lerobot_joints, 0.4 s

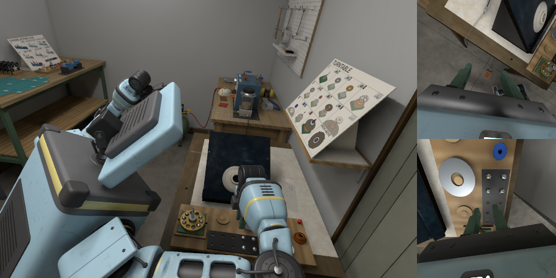R joints 144 53 -99 110 102 -91 88, 494 -261 105, -1 0 -100, -52 -86 1, 28. L joints 122 52 -38 115 93 -115 35, 484 272 280, 38 -19 -91, -42 -91 1, 65. Torso joints 262. Base. Camera 26 -569 756, 58 64 -51, 77 -63 8
{"right_j1.pos": 143.8, "right_j2.pos": 53.2, "right_j3.pos": -99.3, "right_j4.pos": 110.5, "right_j5.pos": 102.3, "right_j6.pos": -91.4, "right_j7.pos": 87.6, "right_grip.pos": 25, "left_j1.pos": 121.8, "left_j2.pos": 51.7, "left_j3.pos": -38.1, "left_j4.pos": 114.8, "left_j5.pos": 93.1, "left_j6.pos": -114.8, "left_j7.pos": 34.9, "left_grip.pos": 59, "t1.pos": 261.5, "forward.pos": 0.0, "left.pos": 0.0, "turn_left.pos": 0.0}

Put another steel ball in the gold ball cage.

{"right_j1.pos": 140.1, "right_j2.pos": 55.1, "right_j3.pos": -102.7, "right_j4.pos": 109.3, "right_j5.pos": 97.3, "right_j6.pos": -86.7, "right_j7.pos": 84.7, "right_grip.pos": 25, "left_j1.pos": 122.0, "left_j2.pos": 51.6, "left_j3.pos": -38.1, "left_j4.pos": 114.6, "left_j5.pos": 93.2, "left_j6.pos": -114.9, "left_j7.pos": 34.9, "left_grip.pos": 59, "t1.pos": 260.7, "forward.pos": 0.0, "left.pos": 0.0, "turn_left.pos": 0.0}
